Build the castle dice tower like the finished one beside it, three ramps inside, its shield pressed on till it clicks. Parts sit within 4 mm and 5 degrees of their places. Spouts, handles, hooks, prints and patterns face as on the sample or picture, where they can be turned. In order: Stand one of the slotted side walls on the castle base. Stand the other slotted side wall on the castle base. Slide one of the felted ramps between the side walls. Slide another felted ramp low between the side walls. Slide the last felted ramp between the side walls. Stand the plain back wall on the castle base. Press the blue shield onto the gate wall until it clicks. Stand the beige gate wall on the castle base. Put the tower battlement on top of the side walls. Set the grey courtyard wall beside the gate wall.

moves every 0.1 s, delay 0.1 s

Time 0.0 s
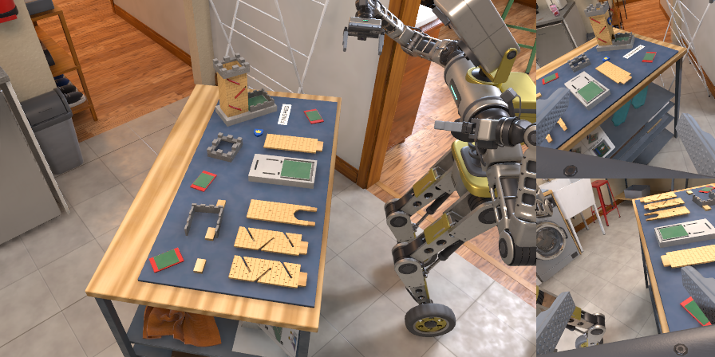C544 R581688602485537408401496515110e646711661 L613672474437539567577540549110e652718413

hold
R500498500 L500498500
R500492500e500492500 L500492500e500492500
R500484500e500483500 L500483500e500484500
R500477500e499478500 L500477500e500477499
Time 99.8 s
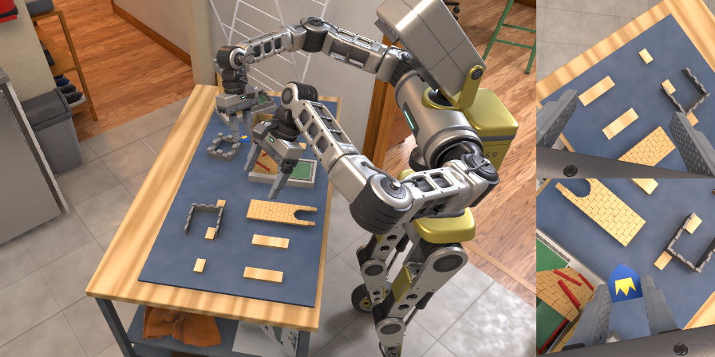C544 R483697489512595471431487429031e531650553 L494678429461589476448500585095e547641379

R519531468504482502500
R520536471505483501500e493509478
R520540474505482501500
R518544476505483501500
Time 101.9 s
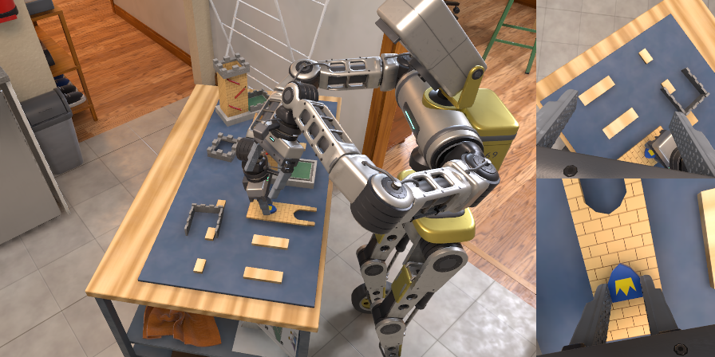C544 R499741467520598496482500402031e525669528 L494677429461589476448500585095e547641379

R500517500
R500515500
R500510500
R500505500
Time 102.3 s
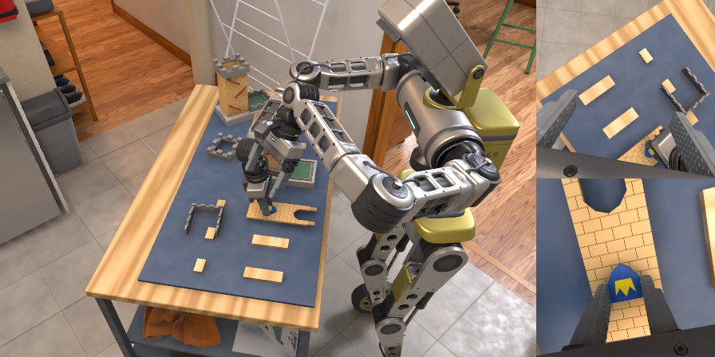C544 R499741467520598497482500402031e525669527 L494677429461589476448500585095e547641378

R500501500
R500497500
R500496500
hold
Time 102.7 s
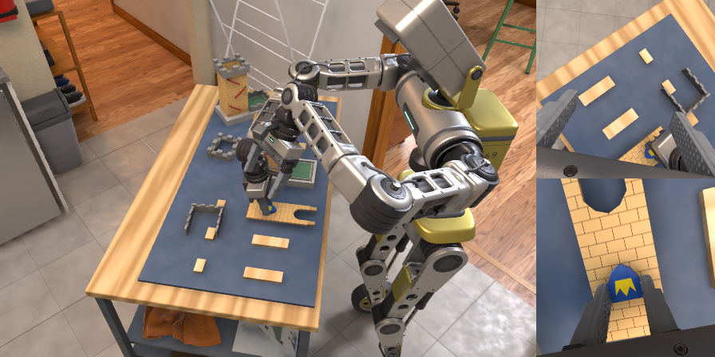C544 R498741467520598497482500402031e525669528 L494678429461589476448500585095e547641378

hold
hold
R500502500
R500504500
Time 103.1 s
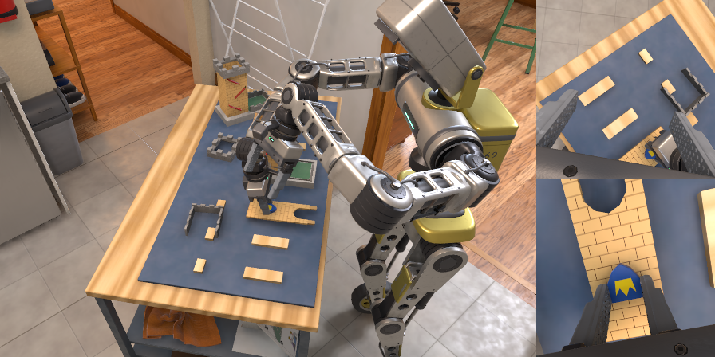C544 R499740467520598497482500402031e525668528 L494678429461589476448500585095e547641379

hold
R500501500500500500514
hold
hold
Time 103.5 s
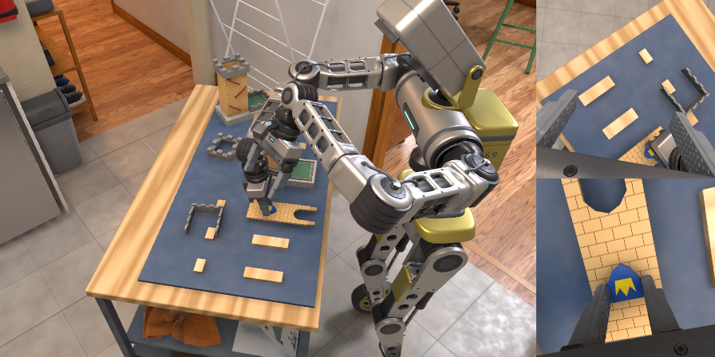C544 R498741467520598497482500402045e525669528 L494678429461589476448500585095e547641379

hold
R500499500
R500493500
R499487500
R499485500e499488500
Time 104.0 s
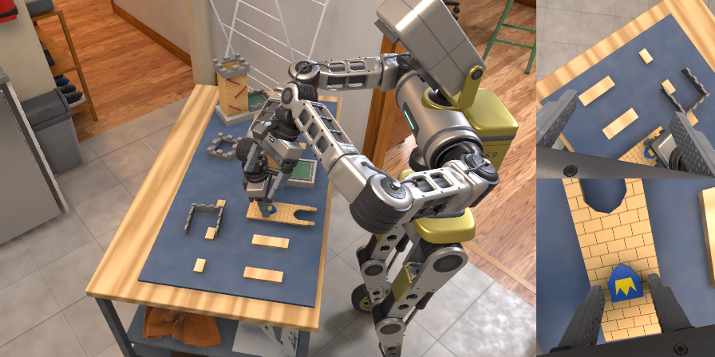C544 R499740467520598497482500402045e525668528 L494678429461589476448500585095e547641379

R499487500
R499493500
hold
R500500500
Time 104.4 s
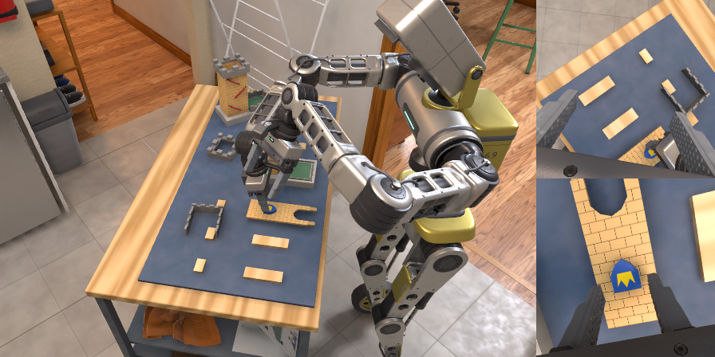C544 R498735467520598497482500402045e525665528 L494678429461589476448500585095e547641379

hold
R500498500 L500499500
R500490500 L498493497501502501500
R500481500 L497485495501505503500
R500477500 L498475492502507504500
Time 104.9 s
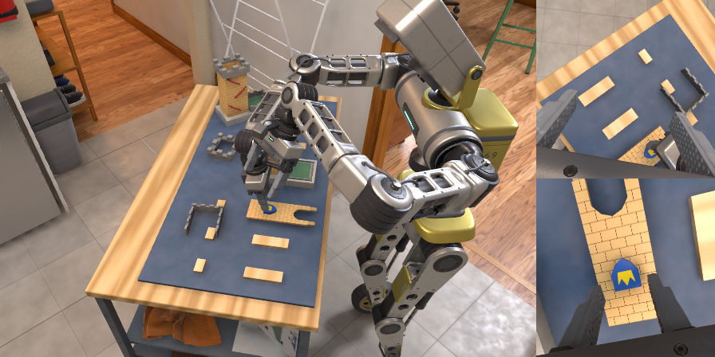C544 R498733467520598497482500402045e525664529 L493676429460589477449499586095e547641378

R500479500 L499469491502509504500
R500488500 L500473493502508504500
L500482495501505503500
L500491498
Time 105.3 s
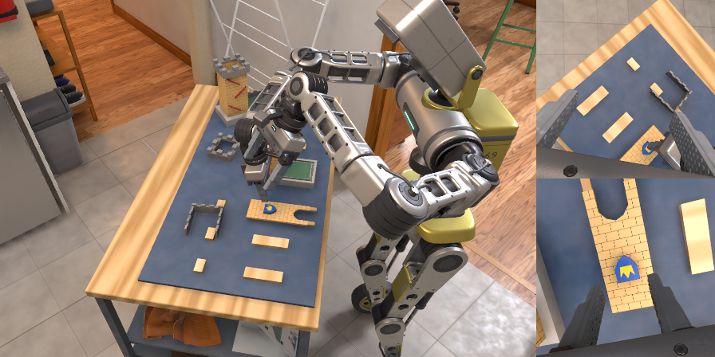C544 R498725467520598497482500402045e525659529 L493665425453587485459493591095e552638373

L500497500500501500500
hold
hold
B499500500
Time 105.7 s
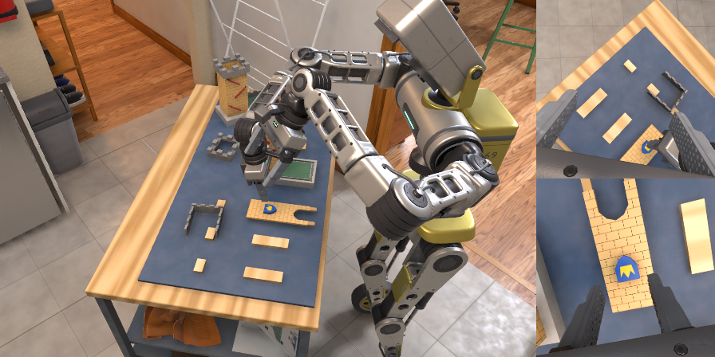C544 R498725467520598497482500402045e525659529 L493662425451586486462493592095e553638373

B491500500
B481500500
L502499500 B476500499
B482500499
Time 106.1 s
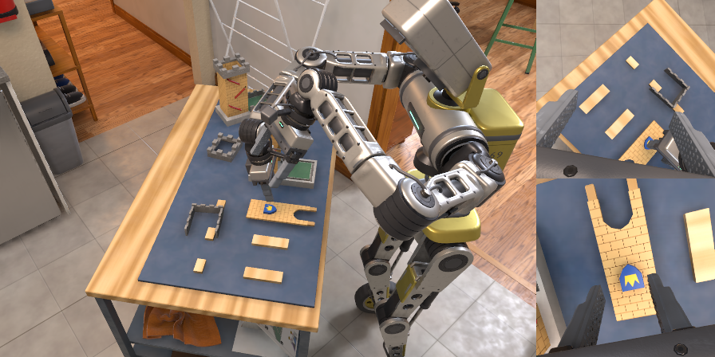C544 R503725468521598497482500402045e529660530 L498663425452586486462493592095e557638373

hold
hold
hold
hold
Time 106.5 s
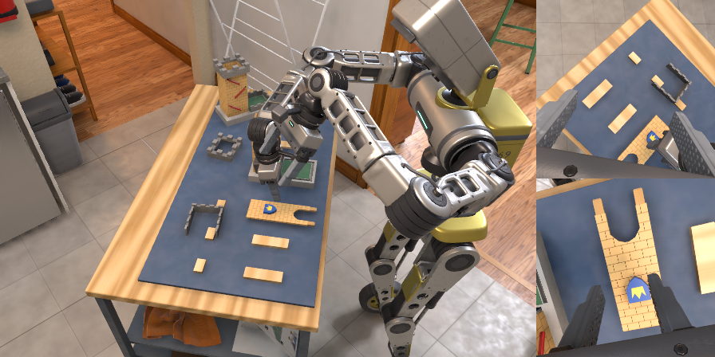C544 R506725468520598497482500402045e534659530 L501663426452586486462493592095e561638373

hold
hold
hold
R500500500500501500500
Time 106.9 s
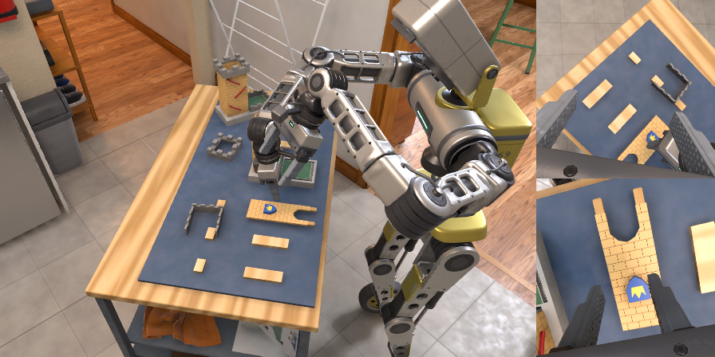C544 R506725468520598497482500402045e533659530 L501662426451586486462493592095e561638373

R500500500500502499500
R500500500501504499500
R501500500502506499500
R502500500503510498500
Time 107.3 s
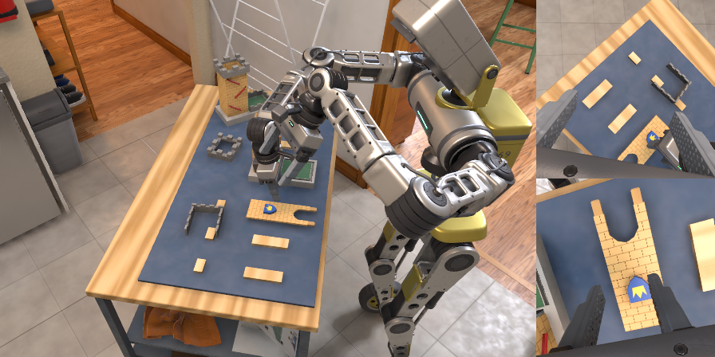C544 R506725468521598497477502403045e533660530 L501662426451586486462493592095e561638373

R503500499503514496500
R503501499504516495500
R503501499504517496500
R504501499505517496500
